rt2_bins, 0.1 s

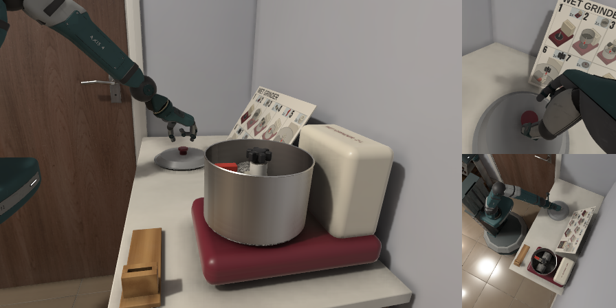R 536 338 866, -2 43 -90, 100 4 0, 32, tips 15 15 125, 15 79 125, 6 43 74. Base. Camera 556 -629 1149, 15 93 -33, 99 -14 4

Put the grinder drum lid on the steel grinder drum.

0 128 129 121 128 128 128 172 128 128 128 128 128 128 128 128 128 128 128 128
